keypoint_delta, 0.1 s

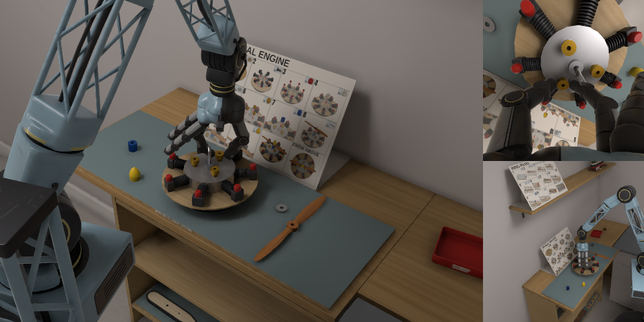R -47 829 1185, -5 100 4, -100 -5 6, 21, tips 0 -24 176, 30 123 158, 0 20 177, -30 124 157. Base. Camera 1844, 1 59 81, 100 -1 0

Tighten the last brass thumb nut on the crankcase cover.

R500500499495500511505501492t500503499i500501498m500497499r500499500 B500500500
